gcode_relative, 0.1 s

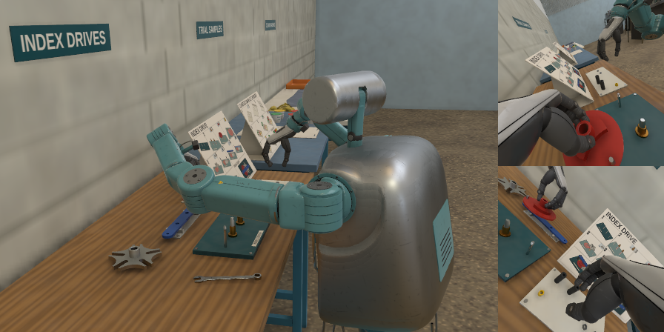R 491 -310 145, 0 -1 -100, 95 31 0, 34, tips 15 23 125, 24 72 126, 7 72 126. L 599 0 136, -31 -15 -94, -44 90 0, 22, tips 15 -25 124, 24 -61 125, 6 -63 125. Base. Camera -293 1156 632, 50 -82 -29, -85 -52 -2

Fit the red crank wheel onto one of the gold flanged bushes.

T2 G91 G1 X-0.2 Y-2.6 Z-0.1 A0.0 B0.0 C-0.2 S6.7
M100 (base) -0.5 0.6 0.3
